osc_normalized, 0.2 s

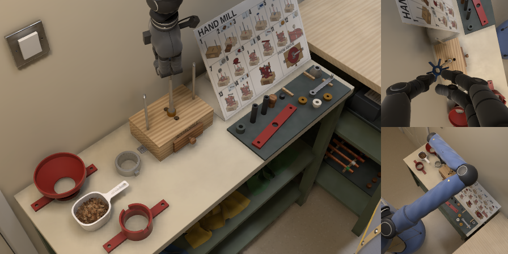R 762 -165 288, 17 -17 -97, -80 55 -24, 7, tips 0 -33 178, 15 1 172, -15 -9 162. Base. Camera 243 515 1095, 34 -53 -78, -84 -55 0

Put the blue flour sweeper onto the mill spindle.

[0.005, -0.008, -0.096, -0.024, 0.017, -0.069, 1.00, 0.000, 0.000, 0.000, 0.000, 0.000, 0.000, 0.000, 0.000, 0.000, 0.000, 0.000, 0.000]
